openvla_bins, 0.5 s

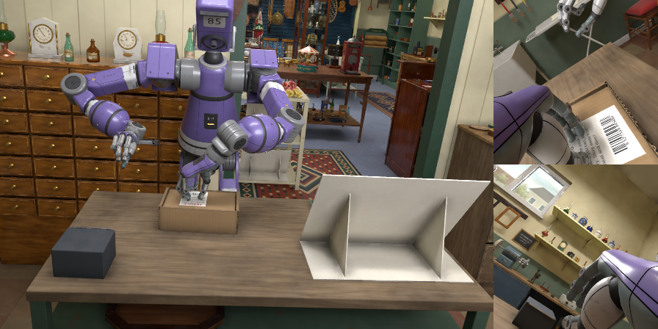R -382 -9 1379, -3 81 -58, 6 -58 -81, 18, tips 15 30 124, 24 64 125, 6 63 125, -10 40 66. L -156 92 1329, -6 92 38, 99 2 11, 20, tips 15 -29 124, 24 -64 125, 6 -64 125, -10 -40 66. Base. Camera 630, 7 -94 -33

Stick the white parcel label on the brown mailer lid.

128 128 128 128 128 128 48 128 128 128 128 128 128 128 128 128 128 128 128 131 129 128 128 128 128 53 128 128 128 128 128 128 128 129 128 128 128 128 128 128 128
